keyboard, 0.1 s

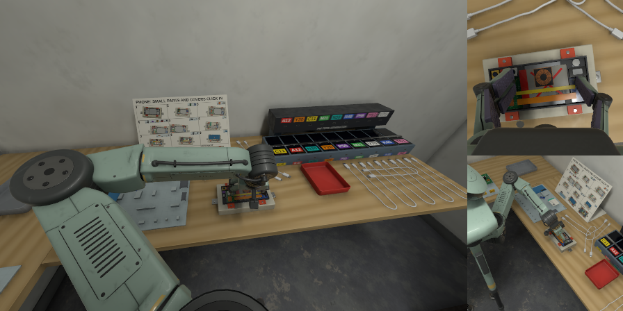R 51 469 395, -5 90 44, 100 5 0, 98. Base. Camera 517, 0 62 79, 100 0 0

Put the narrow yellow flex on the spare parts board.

> r1 x10
